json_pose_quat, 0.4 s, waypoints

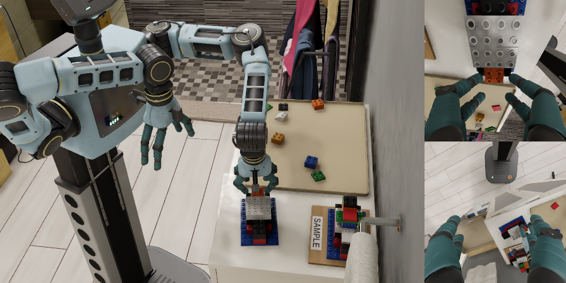R 338 -85 285, 0 0 -100, 0 100 0, 112, tips 19 -66 131, 19 66 131, -19 66 131, -19 -66 131. L 471 81 78, -11 23 -97, -86 -51 -3, 42, tips 19 30 131, 19 -28 131, -19 -25 131, -19 25 131. Base. Camera 984 -759 1062, -47 61 -64, 83 55 -8
{"right": {"position": [0.338, -0.085, 0.285], "rotation": [0.001, 0.000, -1.000, 0.000], "gripper": 0.112, "thumb": [0.019, -0.066, 0.131], "index": [0.019, 0.066, 0.131], "middle": [-0.019, 0.066, 0.131], "ring": [-0.019, -0.066, 0.131]}, "left": {"position": [0.471, 0.081, 0.078], "rotation": [0.075, -0.863, 0.488, 0.105], "gripper": 0.042, "thumb": [0.019, 0.030, 0.131], "index": [0.019, -0.028, 0.131], "middle": [-0.019, -0.025, 0.131], "ring": [-0.019, 0.025, 0.131]}, "base": [0.000, 0.000, 0.000]}

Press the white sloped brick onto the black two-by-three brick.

{"right": {"position": [0.338, -0.086, 0.285]}, "left": {"position": [0.453, 0.131, 0.105], "rotation": [0.062, -0.901, 0.414, 0.116], "gripper": 0.039, "thumb": [0.019, 0.028, 0.131], "index": [0.019, -0.027, 0.131], "middle": [-0.019, -0.027, 0.131], "ring": [-0.019, 0.027, 0.131]}}
